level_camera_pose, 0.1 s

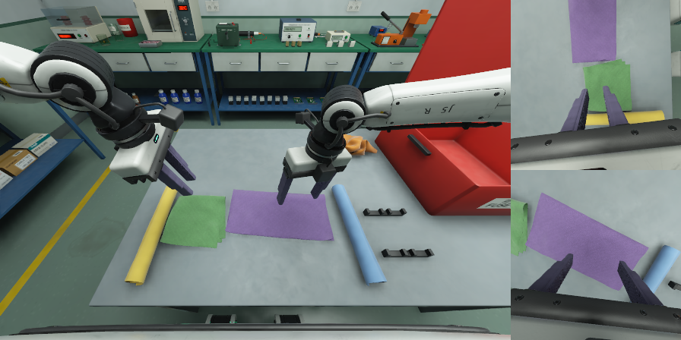R 118 398 260, -8 100 2, 97 8 23, 93. L -163 329 250, 17 98 14, 3 13 -99, 30. Base. Head 0 48. Camera 1299, 0 74 67, 100 0 0
R530599315492600502597508523093 L459582313517598514503513401030 B500500500 E500500

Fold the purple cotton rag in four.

R525604315495600501599505511093 L459582312
